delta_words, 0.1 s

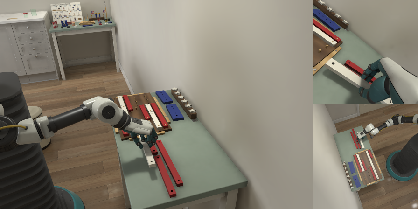R -67 598 762, 10 99 3, 96 -11 27, 17, tips 14 31 124, 23 63 125, 6 62 125, -10 41 57, -21 41 52. Base. Camera 663, -2 49 87, 100 4 0

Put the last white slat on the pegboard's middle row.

R left 6 up 3 away 55 tipaway 0 close 15t502521493i499491497m500489495r499500500l500501499 B500500500
